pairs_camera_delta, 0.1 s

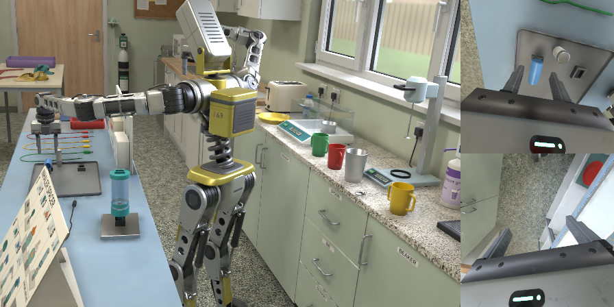R -172 -385 2262, -6 95 31, -62 21 -75, 110. L -747 -14 1974, -6 95 31, 96 -4 28, 52. Base. Camera 1595, 6 -95 -31

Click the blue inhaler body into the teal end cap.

R: position x=+0 y=+0 z=+0 | L: position x=-2 y=+0 z=+3 rotation rx=+0.1 ry=-0.1 rz=+0.2 | base forward=+0 left=+0 turn_left=+0.0
